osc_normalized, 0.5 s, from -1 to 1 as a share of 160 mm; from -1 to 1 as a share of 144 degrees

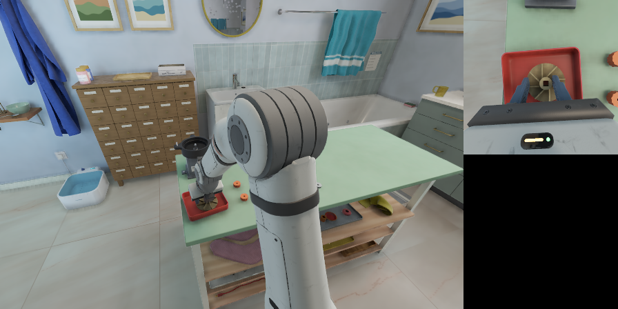R 567 122 851, 41 9 -91, 22 -98 0, 46. Camera 10 132 1419, 81 -18 -55, -21 -98 0

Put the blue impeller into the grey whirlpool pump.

[0.070, -0.277, 0.306, 0.001, -0.004, -0.042, 0.16]
